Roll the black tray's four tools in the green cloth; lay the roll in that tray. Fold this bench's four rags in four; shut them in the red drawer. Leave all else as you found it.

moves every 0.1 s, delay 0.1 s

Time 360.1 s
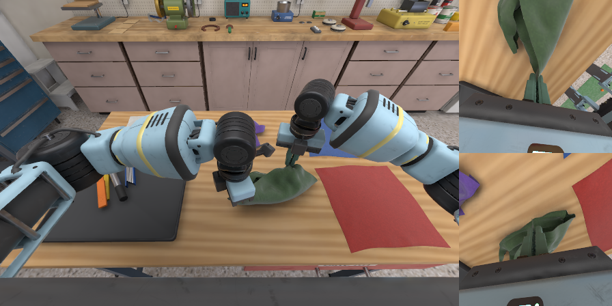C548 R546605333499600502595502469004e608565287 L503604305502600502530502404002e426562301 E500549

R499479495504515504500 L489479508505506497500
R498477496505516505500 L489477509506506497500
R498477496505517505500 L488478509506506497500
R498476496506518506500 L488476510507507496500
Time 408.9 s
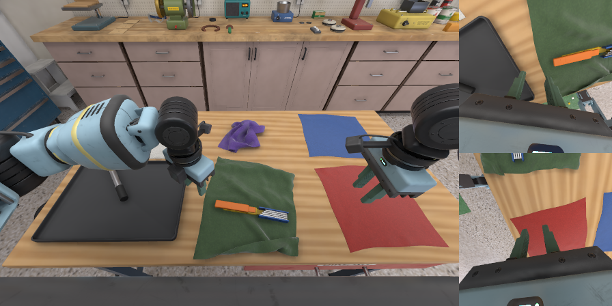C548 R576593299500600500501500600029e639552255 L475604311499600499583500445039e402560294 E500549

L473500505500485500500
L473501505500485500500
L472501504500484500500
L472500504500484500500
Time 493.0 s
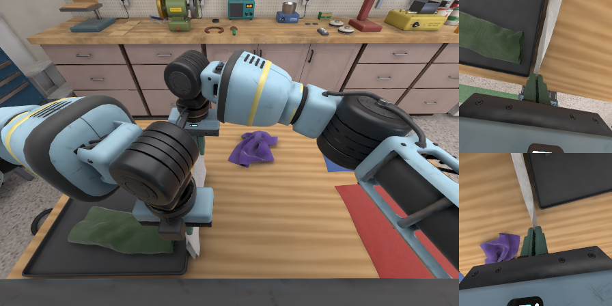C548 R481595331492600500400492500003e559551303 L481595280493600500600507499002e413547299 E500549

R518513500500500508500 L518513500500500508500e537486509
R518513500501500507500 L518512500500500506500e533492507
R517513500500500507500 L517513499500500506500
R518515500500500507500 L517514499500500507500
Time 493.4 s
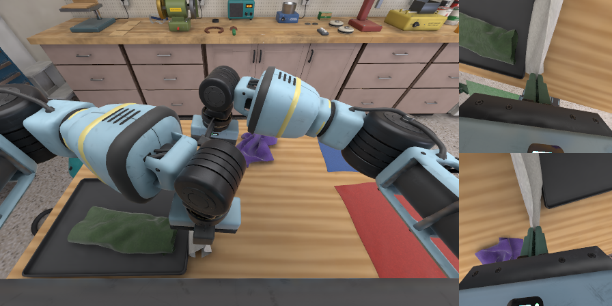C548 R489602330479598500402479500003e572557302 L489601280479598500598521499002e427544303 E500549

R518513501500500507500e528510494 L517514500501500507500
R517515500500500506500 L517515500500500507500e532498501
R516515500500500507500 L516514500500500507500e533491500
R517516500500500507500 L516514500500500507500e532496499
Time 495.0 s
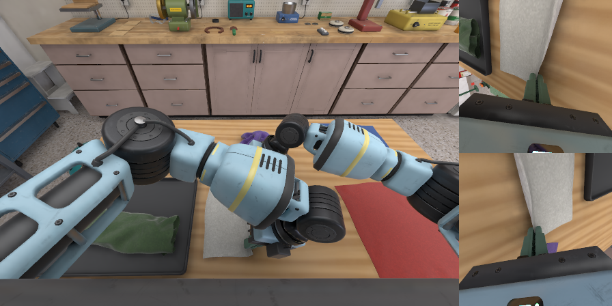C548 R513621331452588500412452500003e603573287 L513621280452588500588548500002e467551298 E500549

hold
R500500500500500500505 L501500500500500500510
R501500500 L501500500499500500506
R502500500501500499511 L502500500499500499504
R504500500501500498500 L504500500500500498500
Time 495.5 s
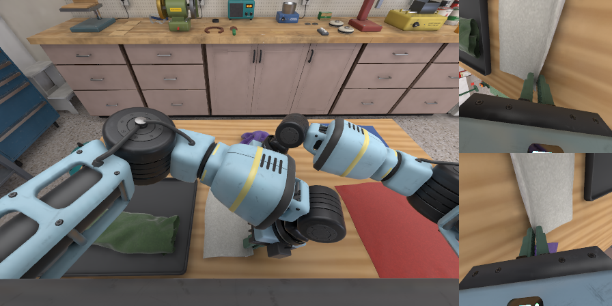C548 R513621331453588500412453500014e603573287 L513621280453588500588547500013e467551298 E500549

R505499500500501497508 L505500500500501497509
R507499500500501495500 L507500499500501495500
R509499500500500492500 L508499500500500493500
R511499500500500490500 L511499500500500490500
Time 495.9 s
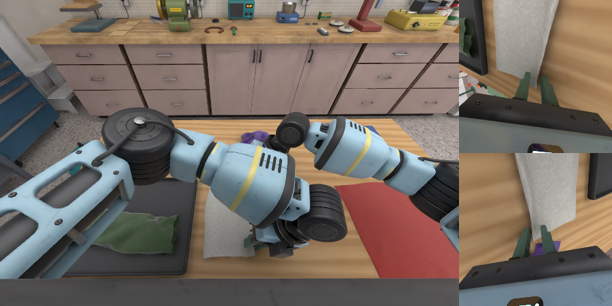C548 R516620331458591501409458501022e603571288 L515621280458591500591542499022e466551298 E500549

R513499500499500488500 L513499500500500488500
R515499500499500487500 L516499499500500487500
R516497500500500487503 L516498500500500486503
R512492500500500488500 L513493500500500488500
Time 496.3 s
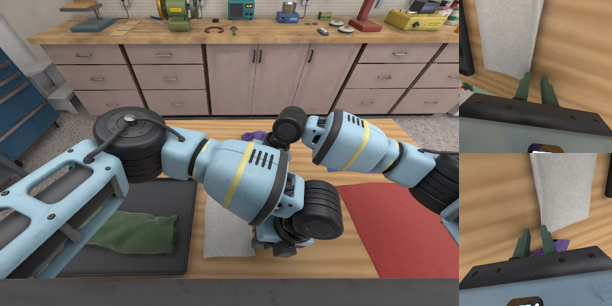C548 R523620331477597501403477501024e602567290 L522620280478597500597522499025e462552300 E500549

R507488499500500491500 L508488500500500491500e489493504
R504483500500500493500 L505483500500500493500e489490504
R504481500500500494500 L503481500500500494500e490491503
R505481501499502495500 L501482502499502495500e490492503
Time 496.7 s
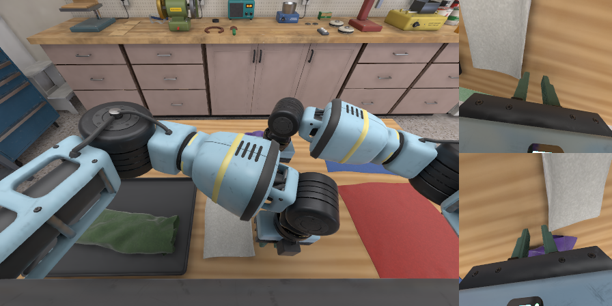C548 R525614331488599501401488501025e599562293 L525614280488599500599512499025e457549301 E500549

R508484501499504496504 L498484505499504496504
R511485503499508497500 L495485509499507497500
R514483504500511497503 L494484511499510498504
R516484505499513497500e506487499 L492485514500512498500
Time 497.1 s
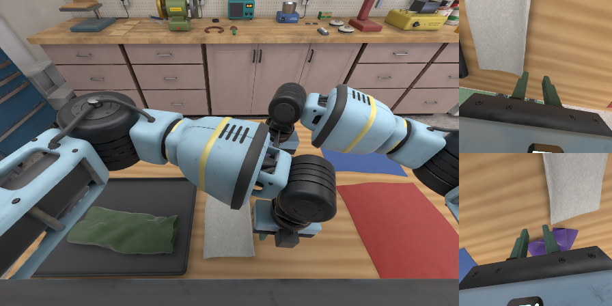C548 R529607331493600500401493510031e600557293 L524607282494600500599506491031e452545302 E500549

R517485506499515497500 L491486517500514498500
R518487507499517497500 L490486519499516498500
R518488507500519498503 L489488521499517498503
R517489508500519498500 L488489521500517498500
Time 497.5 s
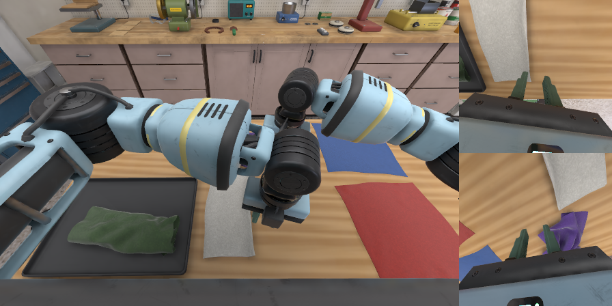C548 R537600335498600501407498536034e603554293 L519600291497600500594502466034e444543303 E500549

R517490508500518498500 L488490521500517499500
R514492507500517499500 L489492521500516499500
R512494507500516500500 L490495520500515499500
R510496507500514500500 L490497519500515498500
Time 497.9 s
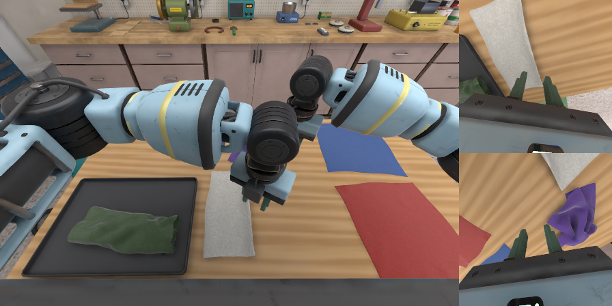C548 R544597338500600501419499559034e605552292 L514597300499600500583500444034e437542303 E500549

R508498508500514500503 L491498520500514498503
R507498508500514500500 L490498522501514498500
R507498508500515500500 L490498523501515499500
R507498509500515501500 L489498524501516499500e488497499
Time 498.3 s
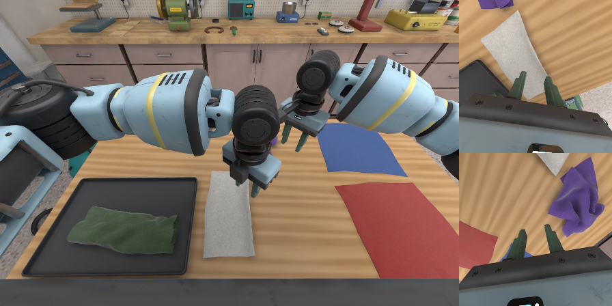C548 R546596341500600500432499573037e606552291 L510596308502600500571499430037e432542303 E500549

R507499510500515501500e501496500 L489499524501516498500e489498499
R507499510500516501500 L488498526501516498500e489500499
R506498510500516501500 L489499526501516498500e491501499
R506499510500515502500 L489499526501516498500
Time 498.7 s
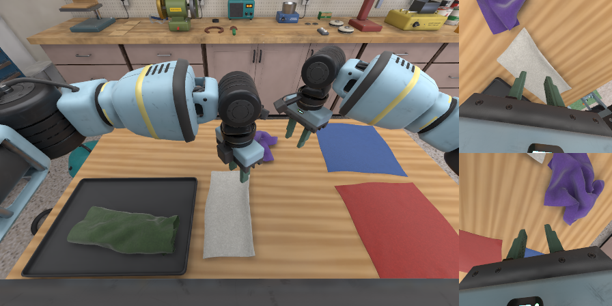C548 R549595345498600500451499587037e606550292 L505595319504600500552498415037e427542303 E500549

R505499510499514502503 L489499526501516499500
R505499509499515502500 L489499526501516499500
R504499509500514502500 L489499525501515499500
R505499509500513502500 L490499523501514499500
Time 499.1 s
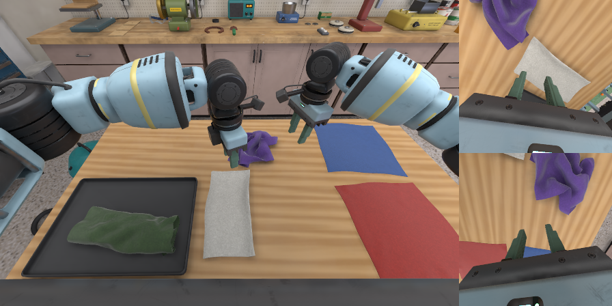C548 R552594350495600500474498596040e605551292 L500594331507600500528498404037e425543302 E500549

R504499509499512502500 L491499522502513499503
R503500508499511501500 L491499521502512498500
R502500507499510501500 L492500519501511499500
R502499506500509501500 L493500517501510499500
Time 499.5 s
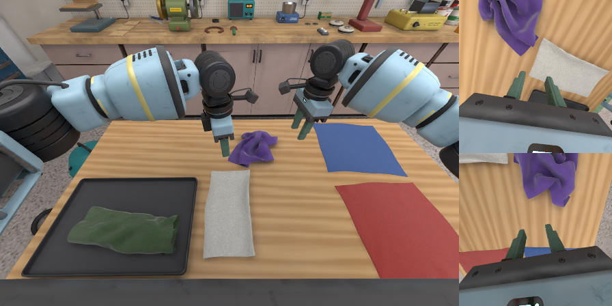C548 R553594353492600500490499600040e604551293 L496594340509600500510499401040e424544302 E500549

R503500505500508502500 L495500514501508499500
R502500504499506501500 L496500511501506500500
R501500503499504501500 L497500509501505500500
R500500502500502500500
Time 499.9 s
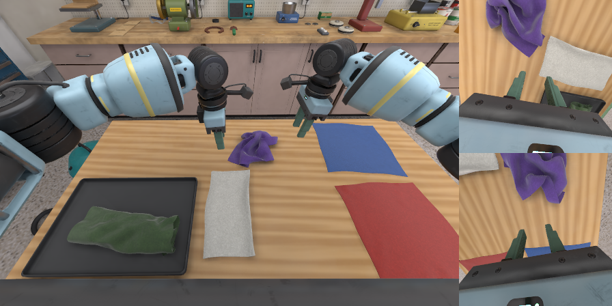C548 R554594355491600500499500600040e603551293 L494594345509600500500500400040e425544302 E500549

hold
L500500500
hold
L500500501500501500500
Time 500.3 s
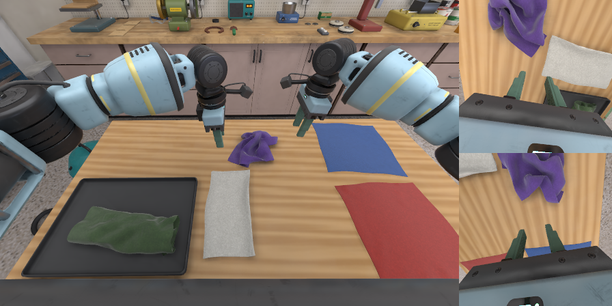C548 R554594356491600500500500600040e603551293 L494594346510600500499500400040e425544302 E500549

R500500499500498501500 L503503503500504500500
R499501498500497501500 L506507505500507500500
R499502497500495502500 L509512507500510499500
R499503496500493502500 L511515509500512499500e517505502
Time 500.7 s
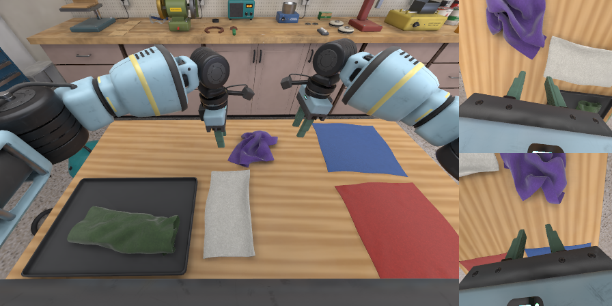C548 R554594355489599500496500600040e604552292 L496597348510599499489500401040e429546303 E500549

R499503495500492502500 L512517510499514499500e520505501
R498503495500492502500 L512517510500514499500
R498504495499492503500 L511518510500512499500
R498504494499492503500 L509517509500511500500
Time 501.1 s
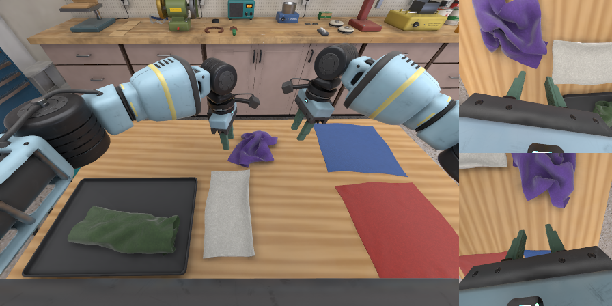C548 R553596352485599497483500598040e605553292 L502605353511599496468500405040e437549303 E500549

R497505494499493503500 L507517508500509500500
R497506494499493503500 L506517507501507500500
R497506495499493503500 L504516506501506500500
R498505495500495503500 L503513505500505500500
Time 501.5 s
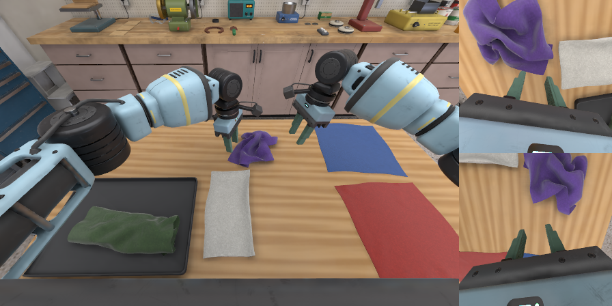C548 R552599350482598495473500596040e606555291 L504612356511599495458500409040e444553303 E500549

R499503497500497502500 L501507503
hold
R499499500 L500500500
hold
